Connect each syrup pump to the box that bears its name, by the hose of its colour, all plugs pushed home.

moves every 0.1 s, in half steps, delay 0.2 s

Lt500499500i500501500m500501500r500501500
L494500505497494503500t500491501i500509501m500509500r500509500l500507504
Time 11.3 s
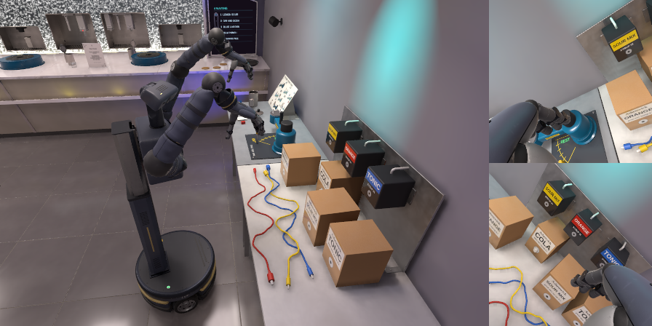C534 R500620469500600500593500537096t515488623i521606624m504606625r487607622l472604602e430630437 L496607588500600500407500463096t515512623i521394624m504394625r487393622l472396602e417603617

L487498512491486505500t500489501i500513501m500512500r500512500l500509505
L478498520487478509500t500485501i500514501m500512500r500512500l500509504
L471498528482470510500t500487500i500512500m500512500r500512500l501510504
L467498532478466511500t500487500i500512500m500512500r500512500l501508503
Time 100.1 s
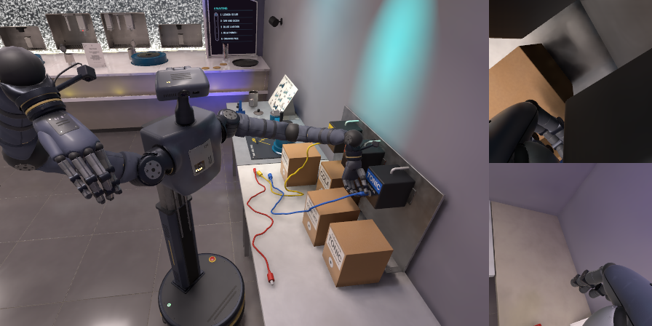C534 R428584355500600500581500441096t515488623i521606624m504606625r487607622l472604602e363594397 L622684462519544412510410457012t515467624i520440626m504440625r487443622l473444610e561661547

L524500503i504522491r501506498
L524500503
hold
hold
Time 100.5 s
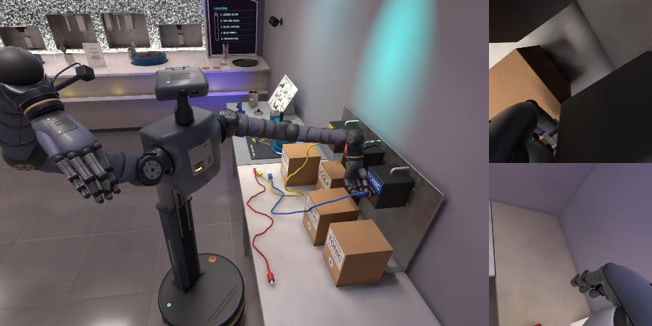C534 R427584355500600500581500441096t515488623i521606624m504606625r487607622l472604602e363594397 L623684462519544412510410457012t511466624i516440626m504439625r487442622l473444610e561660546

hold
hold
L515500502t508466484i501522491m501509496
L510500502t507469487i501520493m501508497r500506497
L506500500t506472488i501518493
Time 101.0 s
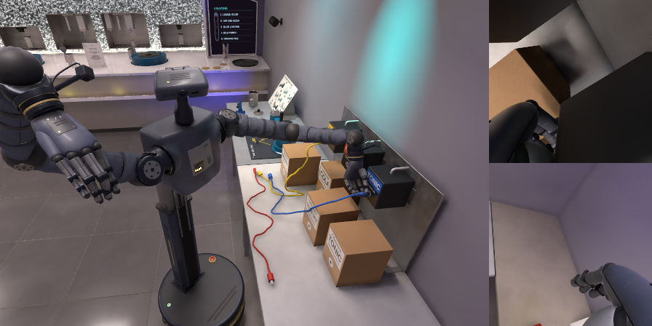C534 R427584355500600500581500441096t515488623i521606624m504606625r487607622l472604602e363594397 L623684462520544412510410457012t511466624i519440626m504439625r488442623l473444610e561660546

L503500500t504479492i500514495m500505498r500504498
L503500500500500500500t501493498i500505498m500502499r501502500
L503500500t500501500i499499500m500499500r501499500l500499500
Lt500502500i500498500m500498500r501498500l500497500
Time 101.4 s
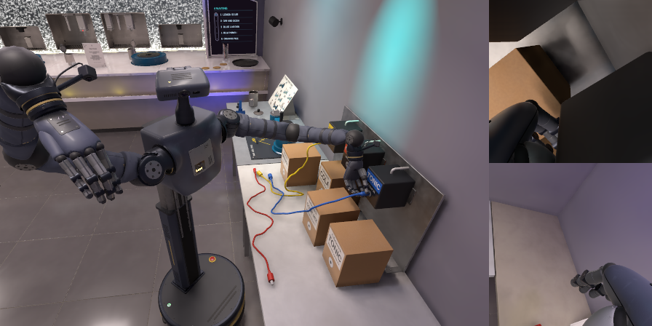C534 R428584355500600500581500441096t515488623i521606624m504606625r487607622l472604602e364594397 L623684462520544412510410457012t512466624i520440626m504439625r487442622l473444610e561660547

Lt500503500i500497500m500497500r500497500l500496500
Lt500504500i500496500m500496500r500496500l500495500
Lt502508500i500492499m500492500r500489500l500489500
Lt504508500i501495499m500494500r500492499
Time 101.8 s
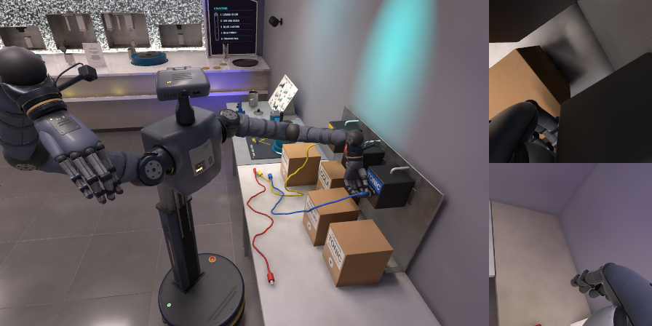C534 R428584355500600500581500442096t515488623i521606624m504606625r487607622l472604602e364594397 L623684462520544413510410457017t511469624i519437626m504436625r488438623l473442609e561660547

Lt505506500m500498500r500495499l500492500
Lm500502500r500500499l499496500
L500500500t503501500r500501500
L493500498500498497500i501501500
